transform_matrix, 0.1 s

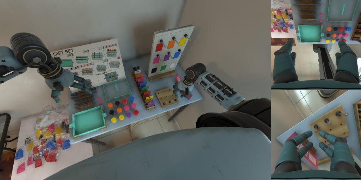R 343 -404 95, 0 0 -100, 50 87 0, 16, tips 19 -16 130, 19 16 131, -19 16 130, -19 -16 131. L 414 155 312, 0 0 -100, 0 -100 0, 112, tips 19 66 131, 19 -66 131, -19 -66 131, -19 66 131. Base. Camera 116 -22 723, 47 -16 -87, -32 -95 0
right matrix: -0.867 0.498 -0.003 0.343 0.498 0.867 -0.002 -0.404 0.002 -0.003 -1.000 0.095; gripper: 0.016; thumb: 0.019 -0.016 0.130; index: 0.019 0.016 0.131; middle: -0.019 0.016 0.130; ring: -0.019 -0.016 0.131
left matrix: 1.000 0.000 -0.002 0.414 0.000 -1.000 0.000 0.155 -0.002 0.000 -1.000 0.312; gripper: 0.112; thumb: 0.019 0.066 0.131; index: 0.019 -0.066 0.131; middle: -0.019 -0.066 0.131; ring: -0.019 0.066 0.131
base: 0.000 0.000 0.000

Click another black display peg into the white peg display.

right matrix: -0.868 0.497 -0.003 0.344 0.497 0.868 0.000 -0.405 0.003 -0.001 -1.000 0.092; thumb: 0.019 -0.017 0.130; middle: -0.019 0.015 0.131; ring: -0.019 -0.015 0.131
left matrix: 1.000 0.001 -0.003 0.414 0.001 -1.000 0.000 0.155 -0.003 0.000 -1.000 0.312
